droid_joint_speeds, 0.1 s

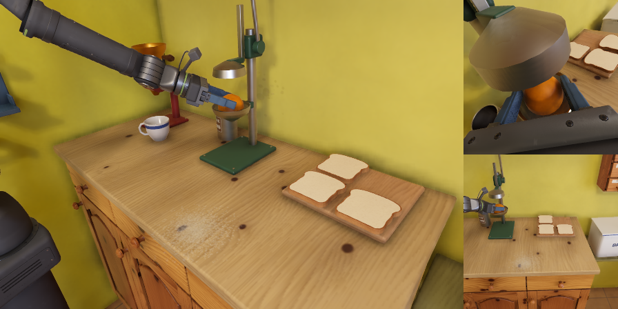R joints 29 22 101 -103 24 -64, 526 -381 184, 52 -75 -42, -82 -57 0, 68. Camera -161 -772 433, 77 44 -47, 47 -88 -5

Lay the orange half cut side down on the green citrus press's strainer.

[0.00, 0.01, 0.00, -0.03, 0.00, 0.03, 0.40]
